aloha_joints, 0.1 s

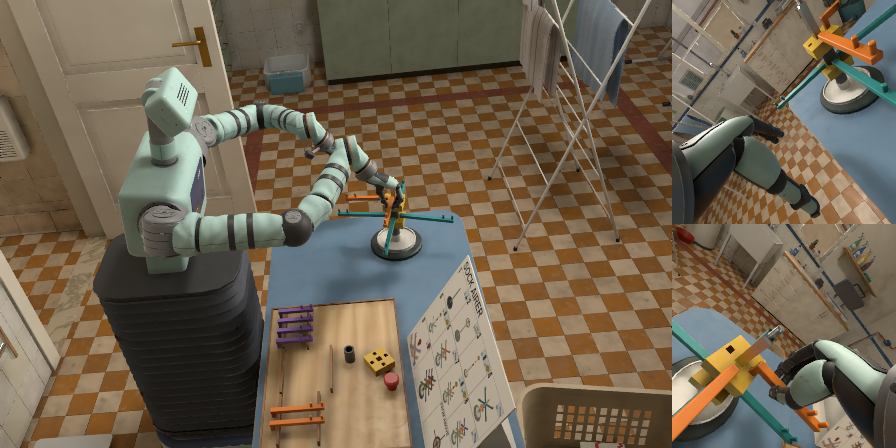R joints 90 19 -57 69 77 -114 112, 627 10 192, 2 -3 -100, 97 -25 3, 7, tips 12 30 104, 20 50 105, 5 50 105. L joints 50 66 -33 122 81 -101 88, 505 242 150, 0 0 -100, -100 0 0, 81, tips 13 10 103, 18 -89 104, 3 -90 105. Torso joints 222. Base. Camera 556 -1429 1256, -5 79 -61, 99 -2 -10
[0.866, 1.145, -0.577, 2.131, 1.405, -1.764, 1.542, 1.00, 0.013, 0.010, 0.103, 0.018, -0.089, 0.104, 0.003, -0.090, 0.105, 1.574, 0.338, -1.001, 1.211, 1.337, -1.997, 1.956, 0.09, 0.012, 0.030, 0.104, 0.020, 0.050, 0.105, 0.005, 0.050, 0.105, 0.222, 0.000, 0.000, 0.000]

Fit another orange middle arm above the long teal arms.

[0.866, 1.145, -0.577, 2.131, 1.405, -1.764, 1.541, 1.00, 0.013, 0.010, 0.103, 0.018, -0.089, 0.104, 0.003, -0.090, 0.105, 1.575, 0.326, -1.005, 1.188, 1.336, -1.994, 1.944, 0.00, 0.013, 0.044, 0.099, 0.018, 0.043, 0.102, 0.005, 0.043, 0.102, 0.222, 0.000, 0.000, 0.000]
